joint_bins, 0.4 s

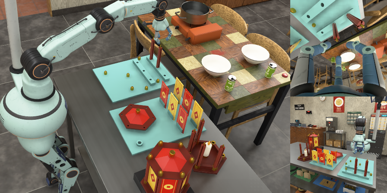R joints -6 57 32 -1 74 -24, 733 79 1069, 21 2 -98, 85 50 19, 47, tips 0 -31 147, 27 16 147, -28 16 147. Torso joints 312. Base. Camera -219 -1309 2186, 39 61 -69, 88 -47 8

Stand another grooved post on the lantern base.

128 128 136 128 120 128 84 128 128 128 128 128 128 128 128 128 128 128 128 128
